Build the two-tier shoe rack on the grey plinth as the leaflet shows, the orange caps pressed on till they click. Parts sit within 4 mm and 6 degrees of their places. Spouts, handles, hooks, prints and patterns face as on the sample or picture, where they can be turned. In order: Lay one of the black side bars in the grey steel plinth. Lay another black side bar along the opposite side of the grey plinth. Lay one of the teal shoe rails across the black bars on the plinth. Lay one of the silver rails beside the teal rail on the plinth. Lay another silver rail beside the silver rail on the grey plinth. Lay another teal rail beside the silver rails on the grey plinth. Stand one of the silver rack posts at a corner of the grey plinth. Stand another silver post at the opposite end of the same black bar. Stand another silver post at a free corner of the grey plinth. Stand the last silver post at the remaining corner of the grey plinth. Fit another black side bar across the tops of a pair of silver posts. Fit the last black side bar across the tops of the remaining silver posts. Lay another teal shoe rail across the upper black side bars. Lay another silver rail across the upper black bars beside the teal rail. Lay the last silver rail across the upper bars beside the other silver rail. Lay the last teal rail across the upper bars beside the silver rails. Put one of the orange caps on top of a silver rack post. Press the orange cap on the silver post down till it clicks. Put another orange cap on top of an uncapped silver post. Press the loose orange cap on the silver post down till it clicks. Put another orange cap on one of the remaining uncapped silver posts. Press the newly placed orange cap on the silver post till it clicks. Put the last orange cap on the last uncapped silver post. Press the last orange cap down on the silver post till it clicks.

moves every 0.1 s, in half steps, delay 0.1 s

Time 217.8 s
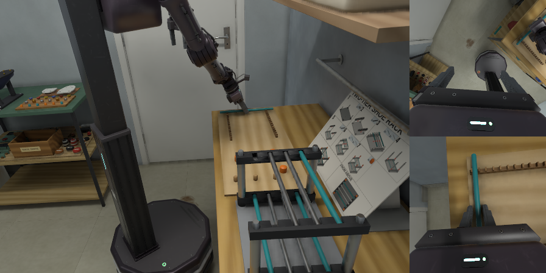C529 R540654575548588499499499400023e492558501 L462578617500600500556500417110e399483645

hold
hold
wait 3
R499498498500500500504
R499494498
R499480498
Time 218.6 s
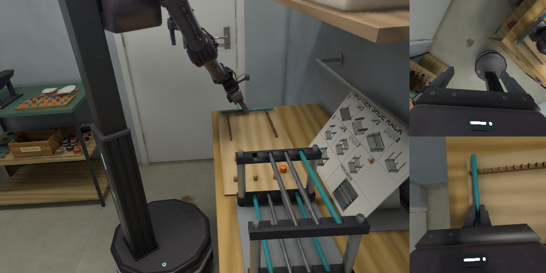C529 R540654575548588499499499400011e492558501 L462578617500600500556500417110e399483645

R499466494
R498456466
R497450439500502500500e522510415
R497454416500506500500
R495460401500510500500
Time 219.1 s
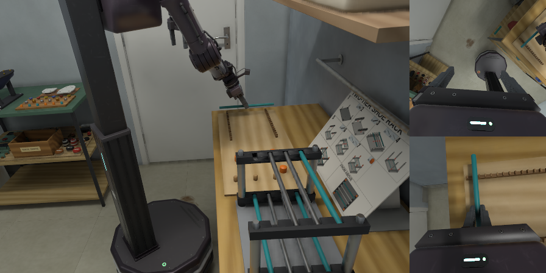C529 R540643567548588499498500400011e496560482 L462578617500600500556500417110e399483645

R493466395500514500500
R492466396499518498500
R494466396499522498500
R494468396500524500500
R493468395500526500500
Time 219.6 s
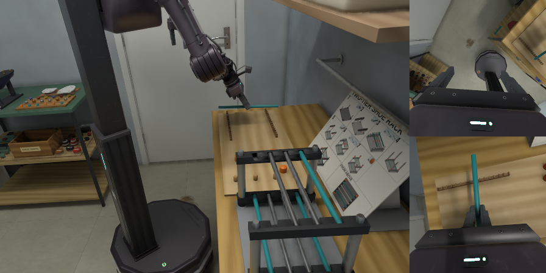C529 R538633538547588492482500402011e495557456 L462578617500600500556500417110e399483645

R492466396497528499500
R492466396497530499500
R492468396500532500500
R493468397500532500500
R493466397499532498500
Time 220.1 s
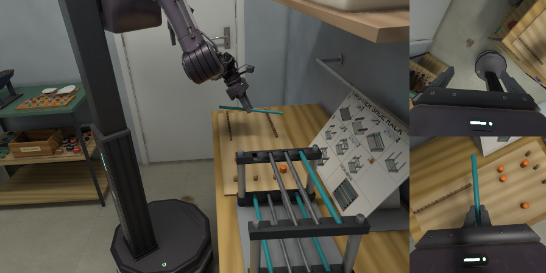C529 R536624510543588479455500411011e490550437 L462578617500600500556500417110e399483645

R490466397499534498500
R490468397498536501500
R492466396498536501500
R490466397499534498500
R489468399499534498500
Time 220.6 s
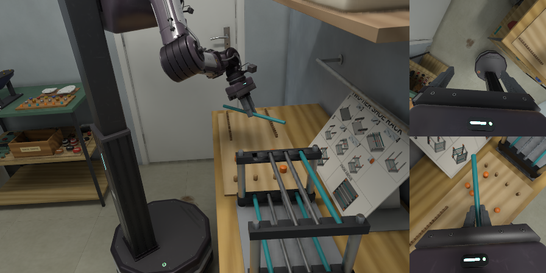C529 R534614481533588466429500430011e476542423 L462578617500600500556500417110e400483645

R489468399498536501500e428484477
R491470398498536501500e421490489
R489472395499534498500e423496499
R489478395499532498500
R489484395499532498500
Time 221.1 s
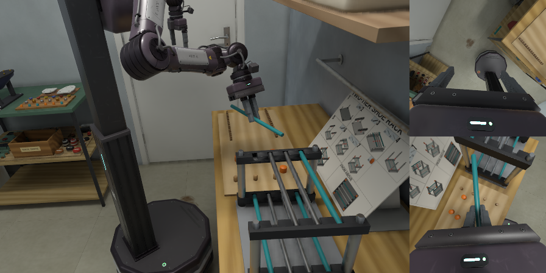C529 R531606453521588457410500457011e453541422 L462578617500600500556500417110e400484645

R490490397498532501500
R489494395498530501500
R491498394499526498500
R491500394499524498500
R490500397500522500500
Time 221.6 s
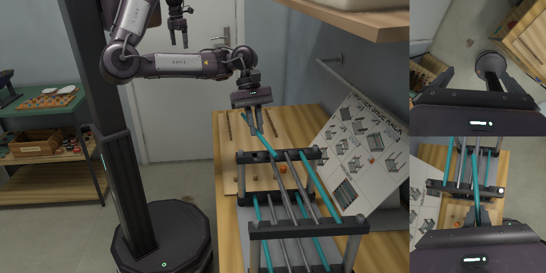C529 R528604423508588453401500484011e438549437 L462578617500600500556500417110e400483645

R490502397500520500500
R492504396500516500500
R493506397500510500500
R493508402
R495512413
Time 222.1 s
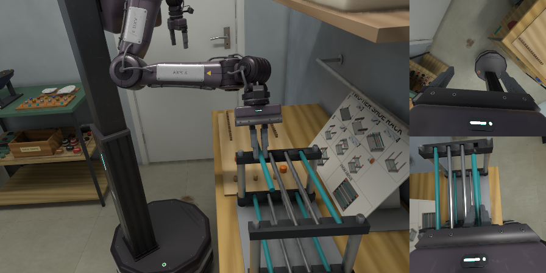C529 R525604394500588452400500500011e445560453 L462578617500600500556500417110e400483645

R496520442500500500500
R499522470
R501516490
hold
hold
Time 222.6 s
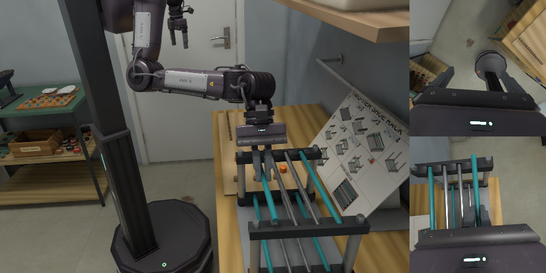C529 R525608382500588452400500500011e450562456 L462578617500600500556500417110e400483645

hold
hold
hold
R498506501
R498512501
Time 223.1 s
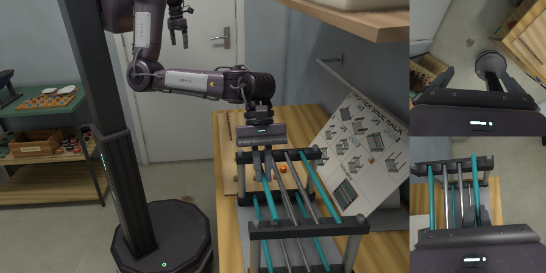C529 R525608382500588452400500500011e450562457 L462578617500600500556500417110e400483645

R498516501
R500516500
R497518499
R497518499
hold
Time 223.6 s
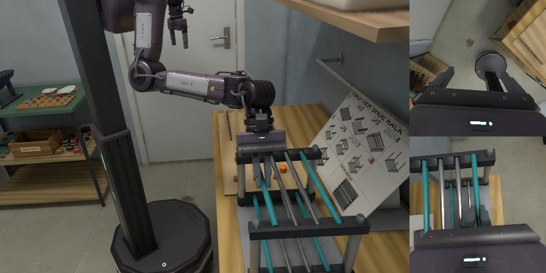C529 R525614383500588452400500500011e451563459 L462578617500600500556500417110e400483645

R497502499
hold
hold
R499500498500500500512
hold
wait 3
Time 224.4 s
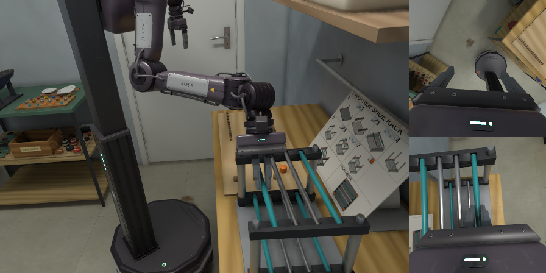C529 R525614383500588452400500500023e452563459 L462578617500600500556500417110e400483645

hold
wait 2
R498482501
R499462505
R496448528
R493444555501498502500
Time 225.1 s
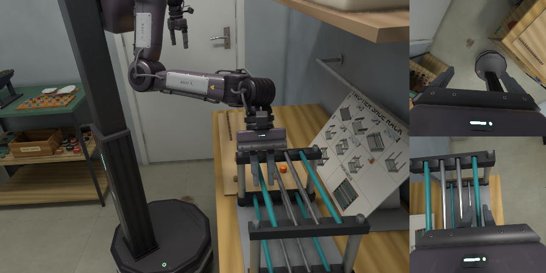C529 R525608384500588452400500500023e448562456 L462578617500600500556500417110e400483645

R491456582503494501500
R489470599504492500517
R489484607507490500500
R492492607507488500500
R492508607507486500500
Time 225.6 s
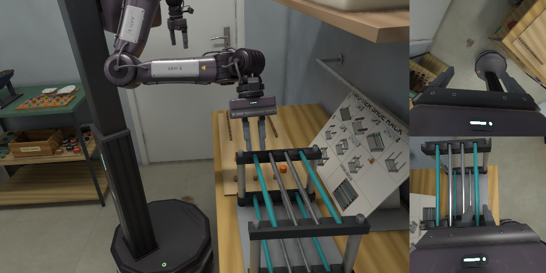C529 R523599409504589455400500492023e435553446 L462578617500600500556500417110e400483645

R491524606508486502500
R492540600508486502500
R494556592507486500500
R493568586507488500500
R492572581507488500500
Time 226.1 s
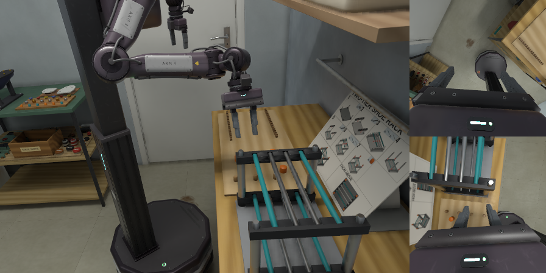C529 R521610437508592461402500479040e433549440 L462578617500600500556500417110e400483645

R492572581505490501500
R492572581505492501500
R494572580505492501500
R493572579505494501500
R493570574503496501500e530524527
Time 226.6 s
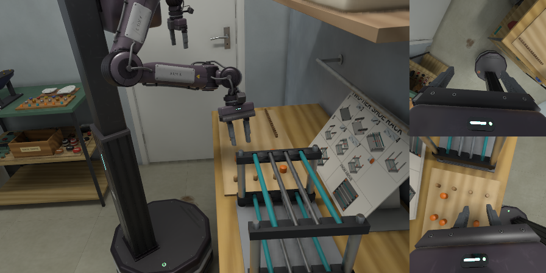C529 R519630460510594466404500471040e441554443 L462578617500600500556500417110e400483645

R492566570502496499500e531524528
R495552550502498499500e520522530
R497534530
R497516514
hold
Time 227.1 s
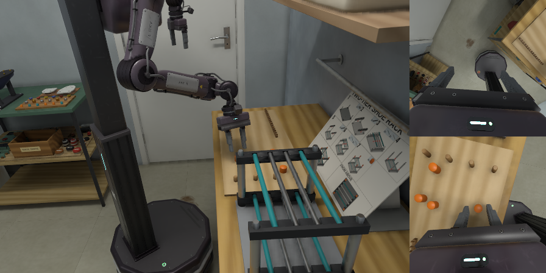C529 R518645474510594467405500469040e446559449 L462578617500600500556500417110e400483645

R498500497
hold
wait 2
R501500497
hold
hold
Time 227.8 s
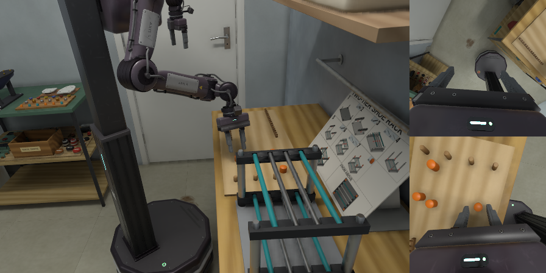C529 R518645474510594467405500469040e446559450 L462578617500600500556500417110e400483645

hold
R500510496
R500520496
R497528499
R498534501
R500530500
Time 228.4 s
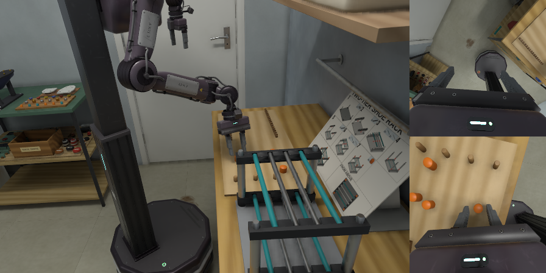C529 R518650474510594467405500469040e445560454 L462578617500600500556500417110e400483645

R499522498
hold
hold
R499500498
R499500498500500500476
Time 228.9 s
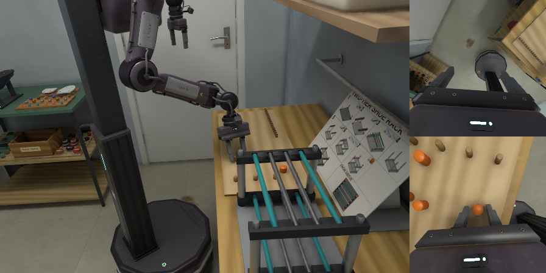C529 R518654474510594467405500469040e445561456 L462578617500600500556500417110e400483645

hold
hold
hold
hold
hold
R499500498
R499500498500500500504
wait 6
R499484498
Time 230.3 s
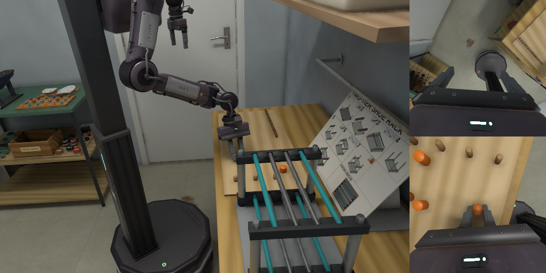C529 R518654474510594467405500469023e445561456 L462578617500600500556500417110e400483645

R501464495
R507448477
R513436460
R519432442
R525434429
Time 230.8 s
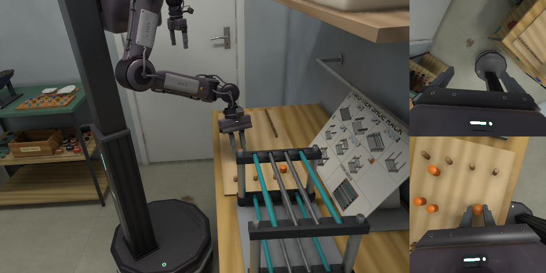C529 R521641468511594467405500469023e443557448 L462578617500600500556500417110e400483645

R528436423
R528436423
R528436425
R528434425
R528434423
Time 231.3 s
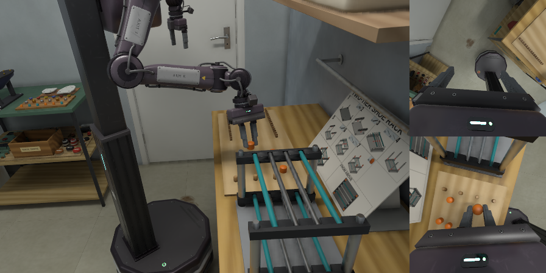C529 R529623447510594468405500469023e437556451 L462578617500600500556500417110e400483645

R528438423
R528440423
R529444420
R532456413
R534468408
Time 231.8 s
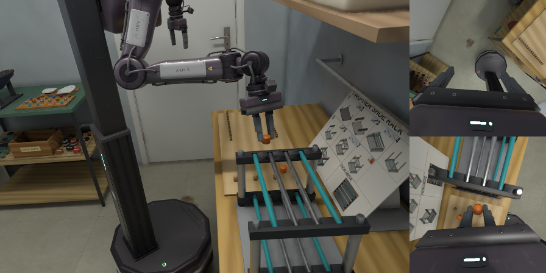C529 R537606425510594468405500469023e445562458 L462578617500600500556500417110e400483645

R536480404
R535488402
R535492402
R535494402
R536494404
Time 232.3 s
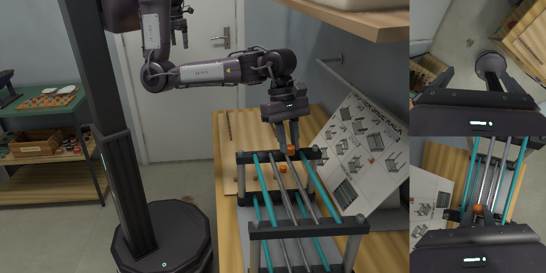C529 R547602399510594468405500469023e466564458 L462578617500600500556500417110e400483645

R534494405
R534494405
R535492402
R535492402
R536494404
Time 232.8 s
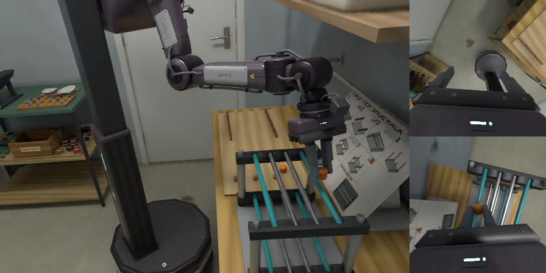C529 R557601375510594468405500469023e482560450 L462578616500600500556500417110e400483645

R534496408
R529498415
R519506442
R508512470
R500508488
